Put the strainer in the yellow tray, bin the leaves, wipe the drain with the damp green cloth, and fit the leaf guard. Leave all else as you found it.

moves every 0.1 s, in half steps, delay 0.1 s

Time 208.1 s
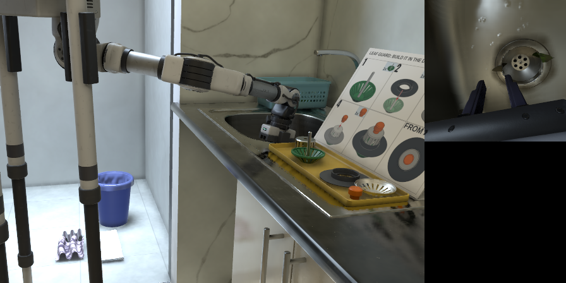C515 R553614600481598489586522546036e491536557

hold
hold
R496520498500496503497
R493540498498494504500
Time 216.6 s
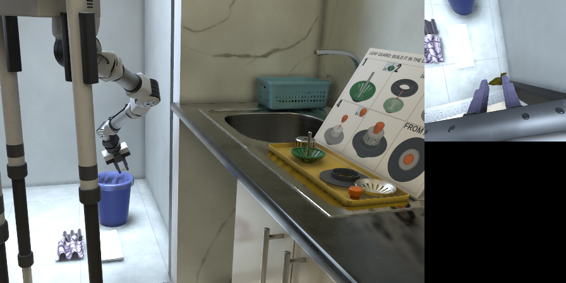C515 R409673730522589540589465530025e445567650

R578588505512500508500e500548465
R585580496511500509500
R590572489511498509500
R590562486510498508500
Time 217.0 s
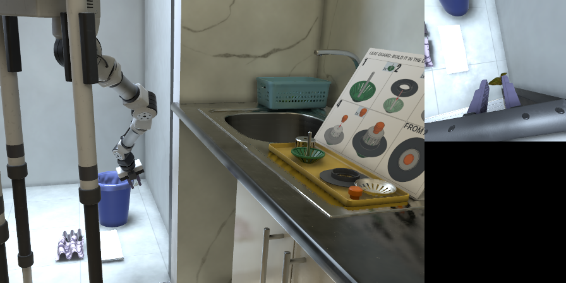C515 R425690730517587547590467527025e443577644

R573548485507500507500
R552532488505500506500
R529516493
R511506498
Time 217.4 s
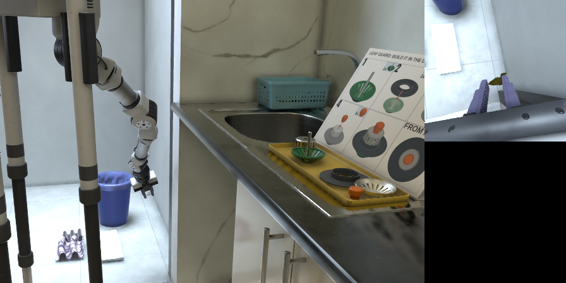C515 R438699727513585551592470527025e444583637

hold
hold
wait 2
B502501501
B509503505
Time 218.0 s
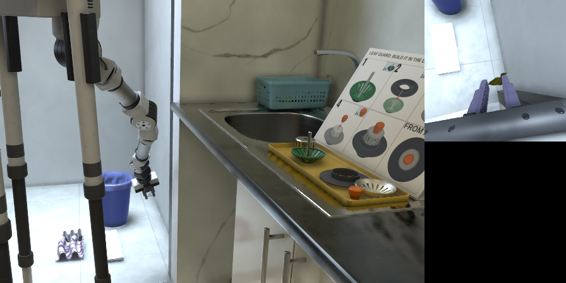C515 R439700727513585551592470527025e444584637

B518506510
B527509515
B536513520
B544516524
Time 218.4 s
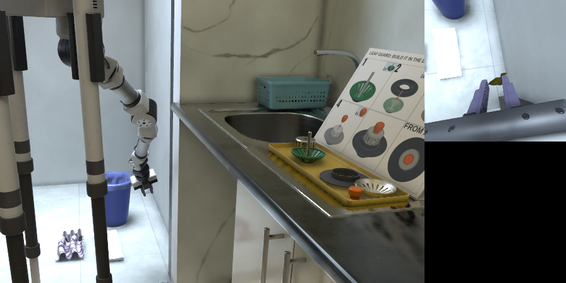C515 R435700738511585552591470529025e443584645

B551518528
B556520532
B561522535
B565524536
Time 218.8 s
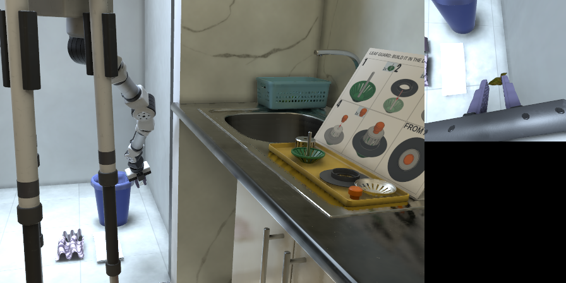C515 R422700765507585553588470537025e438584671

B567525537
B568526538
B568526539
B566525538
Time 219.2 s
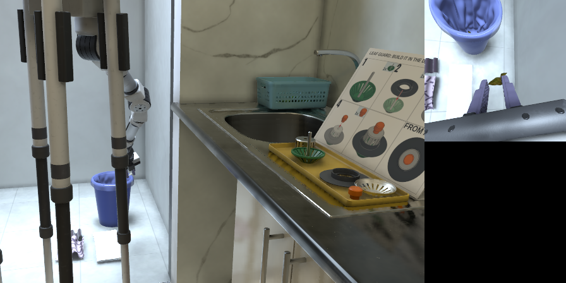C515 R403700798501585553583470546025e429584706

B563523536
B559521533
B553519530
B547517526
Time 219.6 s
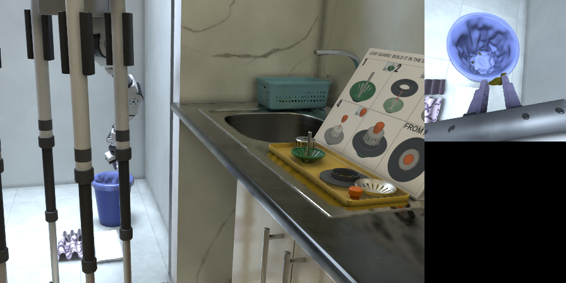C515 R381700826496585553578470554025e416584739

B539514522
B531511518
B522508513
B513505507
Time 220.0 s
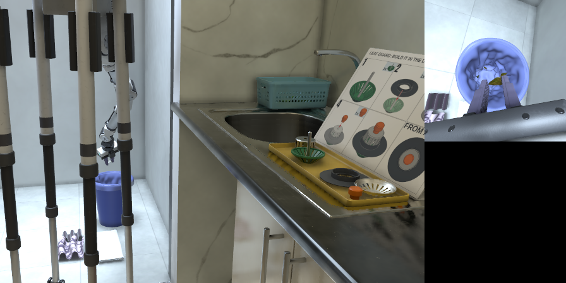C515 R367700842493585552575470559025e407584759

hold
hold
hold
hold
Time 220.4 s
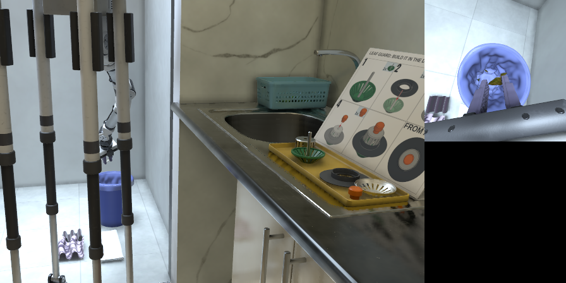C515 R365700844492585553574470560025e404584762

hold
hold
R500500500500500500514
R500500500
hold
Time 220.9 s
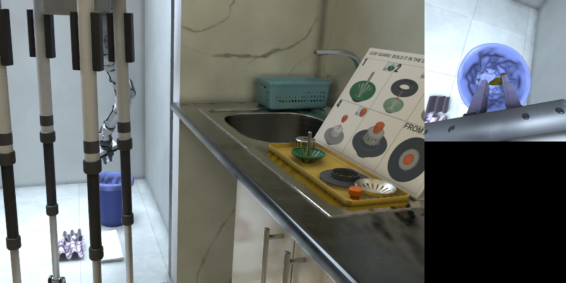C515 R365700844492585553574470560025e404584762

hold
hold
hold
hold
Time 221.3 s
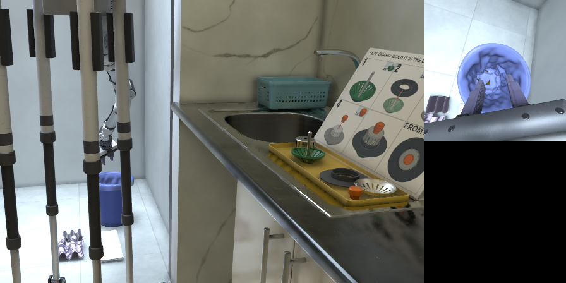C515 R365700844492585552574470560039e405584762

hold
hold
hold
R500500497
